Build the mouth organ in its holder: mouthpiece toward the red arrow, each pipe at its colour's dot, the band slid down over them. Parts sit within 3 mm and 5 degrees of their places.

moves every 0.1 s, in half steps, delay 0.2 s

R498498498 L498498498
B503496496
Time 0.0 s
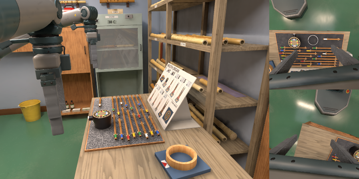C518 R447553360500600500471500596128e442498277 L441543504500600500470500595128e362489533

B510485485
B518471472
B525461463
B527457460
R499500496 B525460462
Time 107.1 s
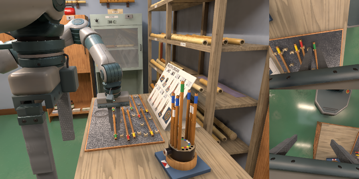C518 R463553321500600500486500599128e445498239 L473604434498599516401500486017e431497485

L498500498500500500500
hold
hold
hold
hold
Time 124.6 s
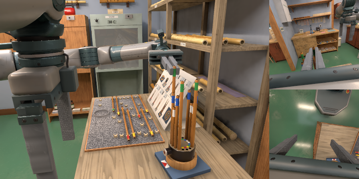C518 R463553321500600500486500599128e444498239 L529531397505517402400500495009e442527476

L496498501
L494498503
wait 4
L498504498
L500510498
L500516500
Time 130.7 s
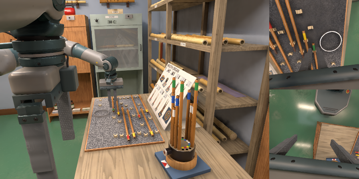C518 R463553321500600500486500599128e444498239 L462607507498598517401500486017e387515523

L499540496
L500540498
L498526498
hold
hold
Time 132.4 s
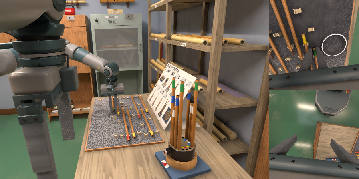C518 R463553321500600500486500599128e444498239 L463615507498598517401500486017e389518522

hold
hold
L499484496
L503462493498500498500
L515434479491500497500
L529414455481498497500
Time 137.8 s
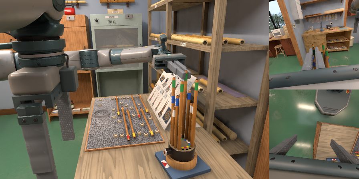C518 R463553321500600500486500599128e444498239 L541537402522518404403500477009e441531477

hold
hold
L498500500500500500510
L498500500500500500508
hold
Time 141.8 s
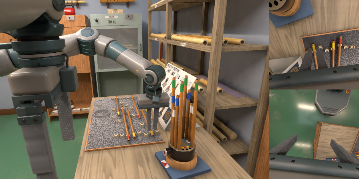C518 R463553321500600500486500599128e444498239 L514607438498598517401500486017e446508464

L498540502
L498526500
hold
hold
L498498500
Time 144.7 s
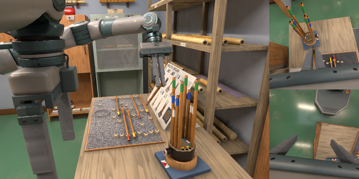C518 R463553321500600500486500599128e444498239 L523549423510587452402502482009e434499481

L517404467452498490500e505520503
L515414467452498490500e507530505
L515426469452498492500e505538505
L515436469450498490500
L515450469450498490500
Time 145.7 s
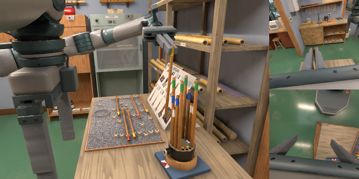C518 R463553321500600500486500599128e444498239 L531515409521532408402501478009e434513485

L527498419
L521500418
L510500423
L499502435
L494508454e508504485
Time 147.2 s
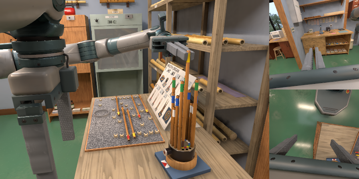C518 R463553321500600500486500599128e444498239 L537517384522518404403500477009e442520475

L498512500
L498512500
L496512501
L496514501
L496522501
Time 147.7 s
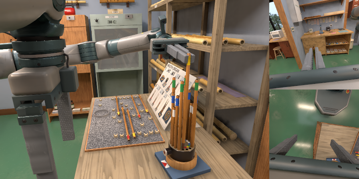C518 R463553321500600500486500599128e444498239 L537519384522518404403500477009e442522475

L498528500
L498534500
L498526500
L496516499
L496504501
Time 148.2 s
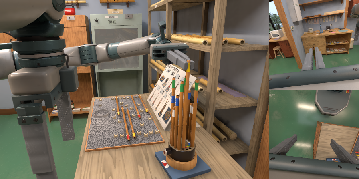C518 R463553321500600500486500599128e444498239 L537525384522518404403500477009e442525476

hold
hold
hold
L496500499500500500510
L496500499500500500508
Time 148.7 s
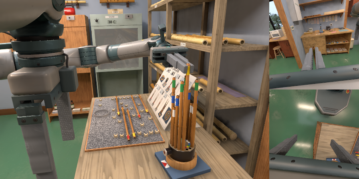C518 R463553321500600500486500599128e444498239 L537526384523518404403500477009e441526476

hold
hold
L496494503
L495476507
L495458517
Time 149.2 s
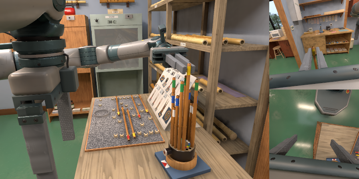C518 R463553321500600500486500599128e444498239 L537527384522518404403500477017e441526476

L487448543508500501500
L479456568519502503500
L467482580531502505500
L460512578540502508500
L455536562544502509500e477436522
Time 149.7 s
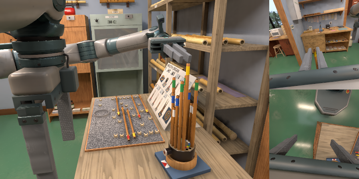C518 R463553321500600500486500599128e444498239 L535519392522524405403500478017e440520478

L453548548546502509500
L454554540546502509500
L454558538546502509500
L454562540546502511500
L452568542546502511500
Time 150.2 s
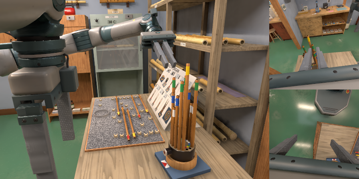C518 R463553321500600500486500599128e444498239 L526528404519554418402502479017e434507485

L452572542546502509500
L452576540546504509500
L452580542546504509500
L452586542546502511500e498472490
L454590542546502509500
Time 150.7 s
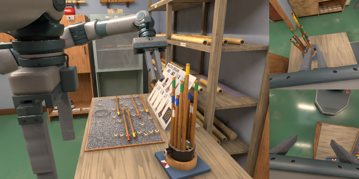C518 R463553321500600500486500599128e444498239 L517543413513579440402502481017e430500487

L454594542546502509500
L453600544546502509500
L453606544546502511500
L453610544546502511500
L453612544546502509500e525500467
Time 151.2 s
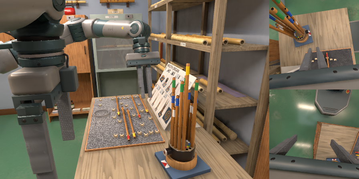C518 R463553321500600500486500599128e444498239 L507564422507595470401502483017e429495486

L453616544546502509500e528504463
L453616544546502509500e534510458
L456616542542502507500e538524457
L463610534535502506500e538532457
L475594522523502504500e531534467
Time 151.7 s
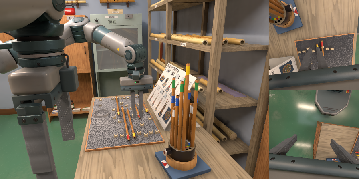C518 R463553321500600500486500599128e444498239 L498589432500600504401501485017e433495481

L486572512e525536478
L495542505504500501500e514524488
Le507516495
L498502500
hold
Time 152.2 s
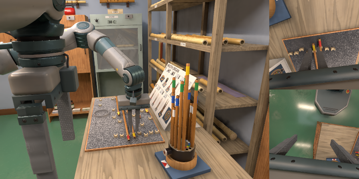C518 R463553321500600500486500599128e444498239 L494607436497598517401500486017e438501475

hold
L498516500500500500497
L500532500e508536501
L500542500e509556507
L500540500
L498526500
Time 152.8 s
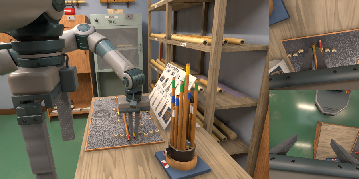C518 R463553321500600500486500599128e444498239 L494610435497598517401500486014e439503475

L498512500
hold
hold
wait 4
L498498502
hold
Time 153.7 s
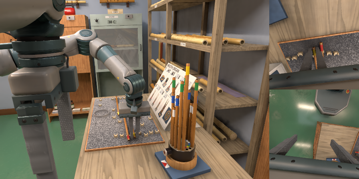C518 R463553321500600500486500599128e444498239 L494615436497598517401500486014e440509476

hold
L498498500500500500486
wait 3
L500486500500500498500
L500464498498500498500
L507434495491500497500
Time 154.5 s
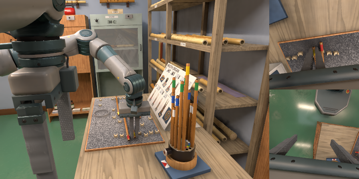C518 R463553321500600500486500599128e444498239 L494615436497598517401500486009e440509476

L514404488481500497500
L523384480471498495500
L529374477465498494500
L530370473460498492500
L534370472460498492500e469476532
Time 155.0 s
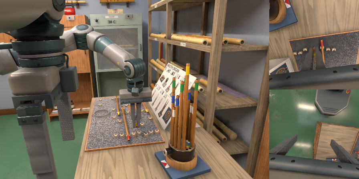C518 R463553321500600500486500599128e444498239 L497598433500600506401501486009e436503480

L534368470458498493500
L536368470458498491500
L536368470456498491500
L536368472456498491500
L536370470456498491500
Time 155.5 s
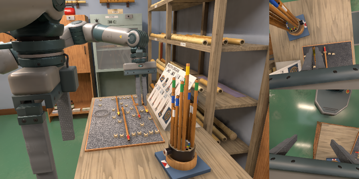C518 R463553321500600500486500599128e444498239 L505570427505597475401501484009e429498488

L536374470456498491500e498504502
L538380469454498489500e506504497
L538384469454498489500
L538392469454498489500
L536402470454498491500
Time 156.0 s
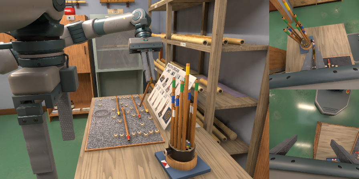C518 R463553321500600500486500599128e444498239 L513543420512583445402502482009e427498490

L536414472454498491500
L536424472454498491500
L536434472454498489500
L536444472454498489500
L536454474454498489500
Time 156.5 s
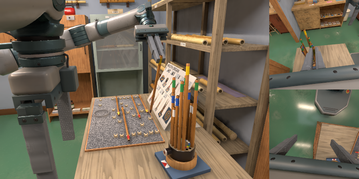C518 R463553321500600500486500599128e444498239 L521523414517559421402501480009e429502489

L537466476454498491500
L538474471456496491500
L541482463458496493500
L540486449468498493500
L538494435e538522445
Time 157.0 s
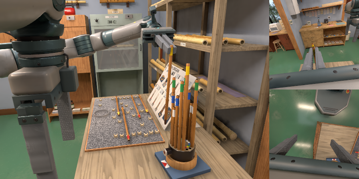C518 R463553321500600500486500599128e444498239 L530515408521529407402501478009e433514487

L535496427
L533498428498498500500
L532500434
L531500444
L525506455
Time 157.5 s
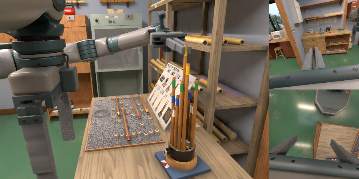C518 R463553321500600500486500599128e444498239 L538514394522518404402500478009e441519477

L517512469
L507516483
hold
L498504500
hold
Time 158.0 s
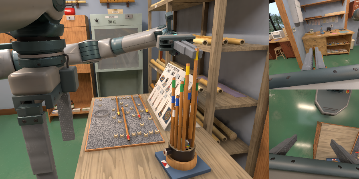C518 R463553321500600500486500599128e444498239 L543516386523518404403500477009e445520468

hold
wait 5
L496502499
L496508499
L496512501
L496514503
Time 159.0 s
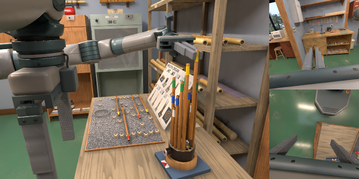C518 R463553321500600500486500599128e444498239 L543517386522518404403500477009e446520467

L496512503
L496512501
L496518501
L496526501
L496532501
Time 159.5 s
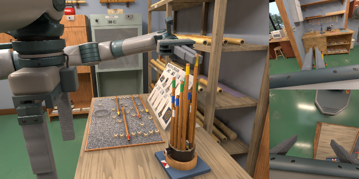C518 R463553321500600500486500599128e444498239 L543520386523518404403500477009e445522468

L498532500
L498520500
hold
L496500501
hold
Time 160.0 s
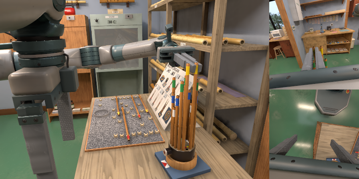C518 R463553321500600500486500599128e444498239 L544527386522518404403500477009e445526468

hold
hold
L496500501500500500510
L496500501500500500508
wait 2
L496484503
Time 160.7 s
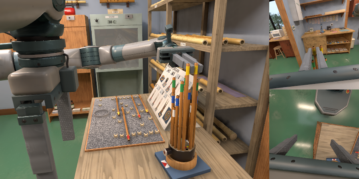C518 R463553321500600500486500599128e444498239 L543527386522518404403500477017e445526468

L493464509
L488456528506500501500
L479470558519502503500
L472498586531502505500
L468524603540502508500
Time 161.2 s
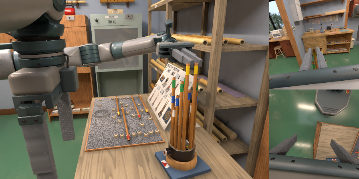C518 R463553321500600500486500599128e444498239 L543522389522519405403500477017e445524469

L466544611544502509500e484446523
L466552613546502509500
L466556613548502508500
L464560613548504508500
L464566615548504510500
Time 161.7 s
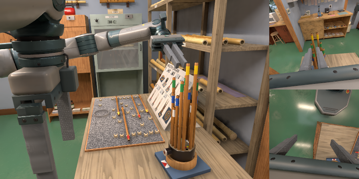C518 R463553321500600500486500599128e444498239 L537529411520548414402501479017e440512476

L464570615548502510500
L464574615548502510500
L463578618548502510500
L463584618548502510500
L465586617548502508500
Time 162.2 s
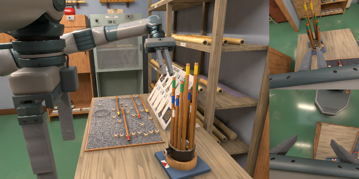C518 R463553321500600500486500599128e444498239 L530544436514575436402502481017e436507481

L464588615546502509500e492500513
L464590613546502509500e494498511
L466592611544502509500e495504509
L468592611544502509500e495516509
L469594608544502509500e497520507
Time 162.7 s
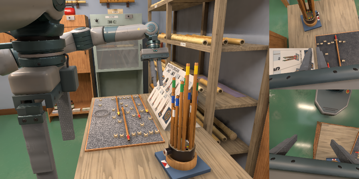C518 R463553321500600500486500599128e444498239 L523563461508593465401502483017e433505486

L469596604542502509500
L469596604542502507500
L469596604542502507500
L470596598540502508500
L472596590535502506500
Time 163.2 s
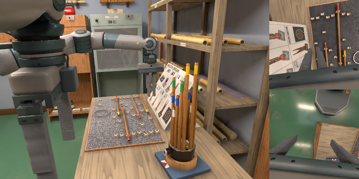C518 R463553321500600500486500599128e444498239 L517585484502600495401501485017e431509489

L479590568529502505500
L487578543
L493554517508500501500
L495528505
hold
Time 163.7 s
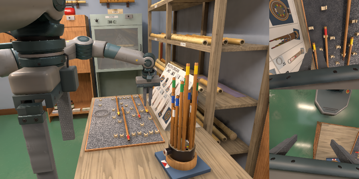C518 R463553321500600500486500599128e444498239 L513604500498599516401500487017e431517490

L498500498
hold
hold
hold
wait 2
L500496498
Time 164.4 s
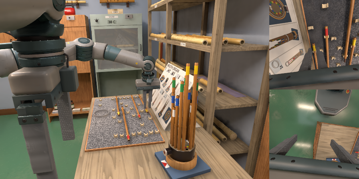C518 R463553321500600500486500599128e444498239 L513607500498599517401500486017e432519490

hold
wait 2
L496510501
L496520501
L496530501
L498530498
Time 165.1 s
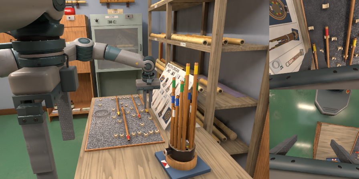C518 R463553321500600500486500599128e444498239 L513607500498599517401500486017e432519490

L498530498
L498524498
L498514500
hold
hold
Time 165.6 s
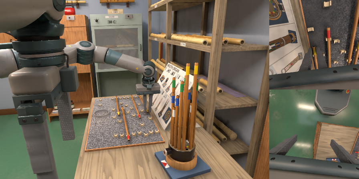C518 R463553321500600500486500599128e444498239 L513614500498599517401500486017e433523489

hold
L496498499500500500483
hold
L498498500
L498498500
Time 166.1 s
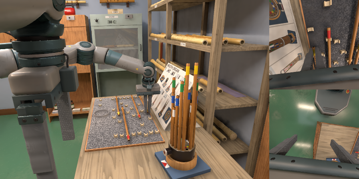C518 R463553321500600500486500599128e444498239 L513615500498598517401500486009e433523489

L498494498
L497474496
L500448490496500499500
L503418471487500496500
L508398448477498496500e494454501
L509386432469498495500e498452498
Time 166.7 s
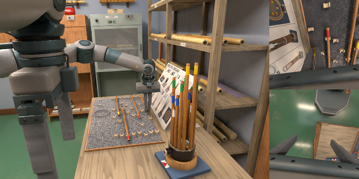C518 R463553321500600500486500599128e444498239 L514610499498599516401500486009e432521490

L512380423467498495500
L513380419465500494500
L513380419463498494500
L513380419462498492500
L513380417460498492500
